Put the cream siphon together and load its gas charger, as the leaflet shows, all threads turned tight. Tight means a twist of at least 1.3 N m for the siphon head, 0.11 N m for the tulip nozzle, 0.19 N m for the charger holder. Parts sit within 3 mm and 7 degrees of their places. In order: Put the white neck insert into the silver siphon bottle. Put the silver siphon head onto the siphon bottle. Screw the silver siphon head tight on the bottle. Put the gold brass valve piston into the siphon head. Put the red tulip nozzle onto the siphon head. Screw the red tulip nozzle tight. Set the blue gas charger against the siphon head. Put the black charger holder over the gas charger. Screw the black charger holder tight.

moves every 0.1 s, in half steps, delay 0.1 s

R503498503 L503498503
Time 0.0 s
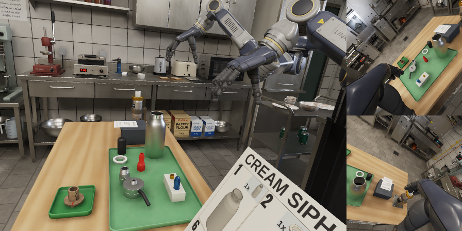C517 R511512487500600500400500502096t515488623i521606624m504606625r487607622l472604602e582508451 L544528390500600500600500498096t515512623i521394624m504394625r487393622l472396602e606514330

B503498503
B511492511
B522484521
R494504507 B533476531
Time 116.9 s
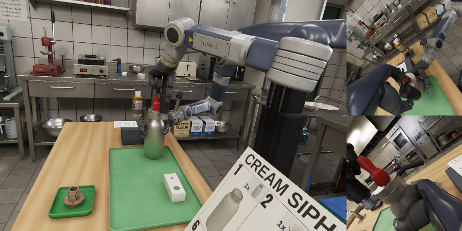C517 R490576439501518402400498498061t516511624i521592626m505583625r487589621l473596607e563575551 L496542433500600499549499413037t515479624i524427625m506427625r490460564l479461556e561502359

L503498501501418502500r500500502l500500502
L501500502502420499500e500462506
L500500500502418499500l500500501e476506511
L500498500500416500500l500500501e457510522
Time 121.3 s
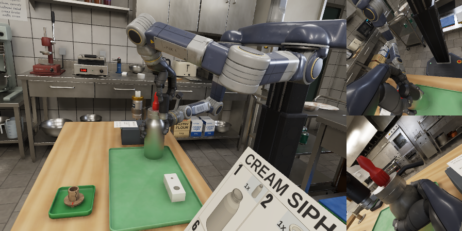C517 R489576439501518402400498499062t516511624i521591626m505583624r487589621l473596606e564575550 L496542433500600500440500420025t516474624i524434625m506434625r490457556l478458551e542508376

Lt500501500i500499500m500499500
L503500501500500500500t500502500i500498500m500498500e502484499
L503500501500484500500t499503500i500497500m500496500e508486488
Re496498501 L503498501500462500500t499503500i500496500
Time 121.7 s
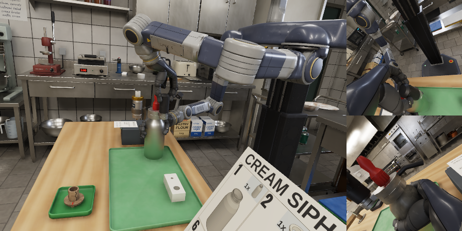C517 R490576439501518402400498499062t516511624i521591626m505583624r487589621l473596606e564575551 L496542433500600500433500426030t516477624i524432625m506432625r490457556l478458551e539504379

L502498499500440500500t500502500
L502500499500416500500t500501500i500498500m500499500r500501502l500501501
L503500501500400500500m500498500r500500504l500501504
L502498499501394502500i500499500m501498500r500501503l500501503
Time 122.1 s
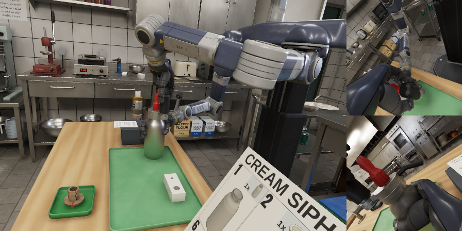C517 R490576439501518402400498498062t516510624i521591626m504583624r487589621l473596606e564575551 L496542433501600499479499402036t516479624i524428625m506428625r490458557l478459552e547504369

L502498499501396502500r500503504l501501505e574478447
L503498501501400502500t499501500r500502504
L501500502501404502500r500502504l501501504e551438477
L501500502503412501500r500500502l500500502
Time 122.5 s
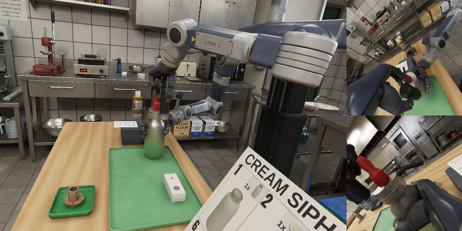C517 R490576439501518402400498498062t516510624i521591626m504583624r487589621l473596606e564575551 L496542433500600499554499416037t515479624i524427625m506427625r490460563l479461557e563499358

L503500501502418499500r500500502e515450501
Rt495526497m501499500 L503500501500420500500i499500500l500500501e490486508
L501498502500418500500r500500502e465520515
L499498503501414502500e449524523
